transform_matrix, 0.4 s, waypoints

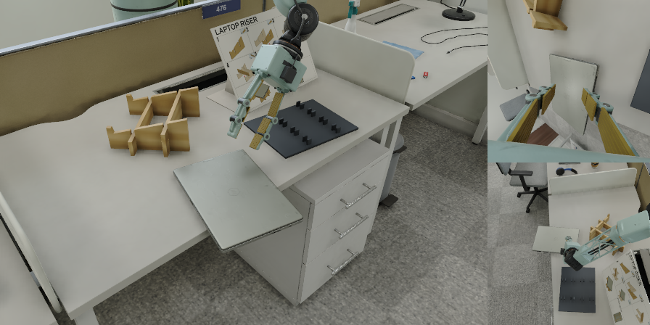R 1034 -263 107, 15 -69 -71, 24 72 -65, 72. Camera 1741 -855 718, -61 51 -61, 63 77 0
matrix: -0.959 0.239 0.149 1.034 0.074 0.724 -0.686 -0.263 -0.272 -0.647 -0.712 0.107; gripper: 0.072

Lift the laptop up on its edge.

matrix: -0.940 0.105 0.325 1.169 -0.225 0.525 -0.821 -0.222 -0.257 -0.845 -0.470 0.064
